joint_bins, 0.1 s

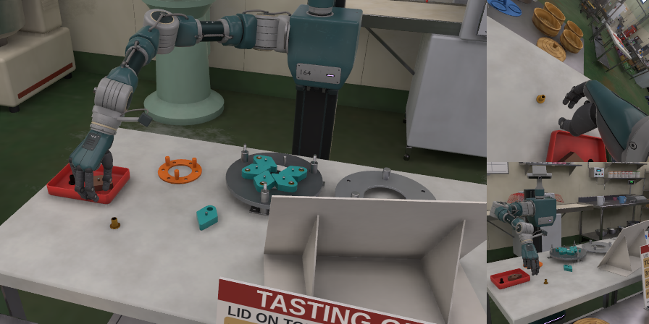R joints 103 48 -118 60 90 -44 28, 720 -390 69, 0 0 -100, 98 -19 0, 27, tips 15 26 124, 23 68 125, 6 68 125, -10 40 66, -21 40 59. Torso joints 630. Base. Camera 1509 176 718, -82 -23 -52, -28 96 2

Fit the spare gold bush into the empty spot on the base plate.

125 122 128 124 124 127 136 73 128 128 128 128 128 128 128 128 128 128 128 128 128 128 128 128 128 128 128
